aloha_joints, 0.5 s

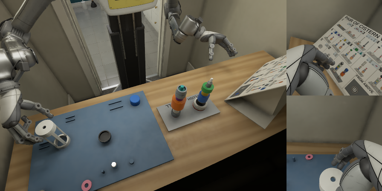R joints -10 55 3 125 42 -62 59, 518 -450 151, 18 40 -90, 91 -40 0, 72, tips 11 7 134, 25 95 136, 7 95 135, -11 44 72. L joints -32 18 -20 132 -54 -60 141, 399 360 133, 89 -6 -46, -7 -100 0, 104, tips 9 10 133, 25 -112 135, 6 -113 135, -11 -113 131. Torso joints 785. Base. Camera 845 -191 600, -59 18 -79, 33 94 -3
[-0.554, 0.316, -0.350, 2.307, -0.944, -1.054, 2.468, 1.00, 0.009, 0.010, 0.133, 0.025, -0.112, 0.135, 0.006, -0.113, 0.135, -0.011, -0.113, 0.131, -0.168, 0.952, 0.052, 2.190, 0.738, -1.079, 1.035, 0.69, 0.011, 0.007, 0.134, 0.025, 0.095, 0.136, 0.007, 0.095, 0.135, -0.011, 0.044, 0.072, 0.785, 0.000, 0.000, 0.000]

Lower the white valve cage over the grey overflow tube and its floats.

[-0.554, 0.316, -0.350, 2.306, -0.944, -1.054, 2.469, 1.00, 0.009, 0.010, 0.133, 0.025, -0.112, 0.135, 0.007, -0.113, 0.135, -0.011, -0.113, 0.131, -0.169, 0.947, 0.047, 2.185, 0.730, -1.075, 1.032, 0.61, 0.012, 0.011, 0.134, 0.025, 0.091, 0.136, 0.007, 0.090, 0.135, -0.011, 0.044, 0.072, 0.785, 0.000, 0.000, 0.000]
